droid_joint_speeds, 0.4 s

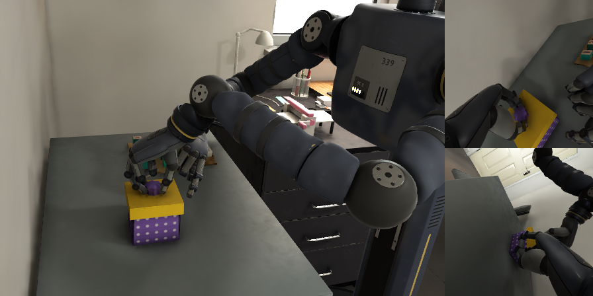R joints 17 51 -33 121 59 -41 -43, 495 -145 47, 55 11 -83, 20 95 26, 0, tips 33 78 94, 29 110 121, 6 40 64, -10 38 59, -22 37 55. L joints 68 13 -69 88 46 -74 38, 584 -62 103, -1 0 -100, -85 52 0, 19, tips 15 -28 124, 23 -62 125, 7 -61 125, -10 -43 56, -22 -41 51. Torso joints 649. Base. Camera 816 623 519, -44 -80 -41, -89 46 7

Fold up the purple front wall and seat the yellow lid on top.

[-0.24, 0.39, 0.20, 0.30, 0.14, 0.14, 0.10, 1.00, 0.000, 0.000, 0.000, 0.000, 0.000, 0.000, 0.000, 0.000, 0.000, 0.000, 0.000, 0.000, 0.000, 0.000, 0.000, -0.01, 0.01, 0.00, 0.01, -0.02, 0.01, 0.01, 0.96, 0.000, 0.000, 0.000, 0.000, 0.000, 0.000, 0.000, 0.000, 0.000, 0.000, 0.000, 0.000, 0.000, 0.000, 0.000, -0.001, 0.000, 0.000, 0.000]
